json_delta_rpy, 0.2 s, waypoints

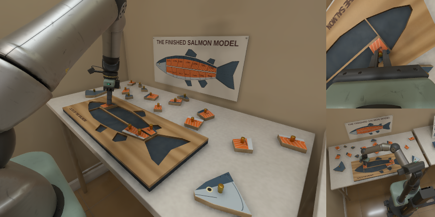R 457 433 869, -15 11 -98, 58 82 0, 12. Base. Camera 108 -300 1172, 64 64 -42, 70 -71 -2

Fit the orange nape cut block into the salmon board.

{"arm": {"position": {"x": 0.6, "y": 0.8, "z": -1.0}, "rotation": {"roll": 0.1, "pitch": 0.0, "yaw": 0.0}, "grip": 0.22}}
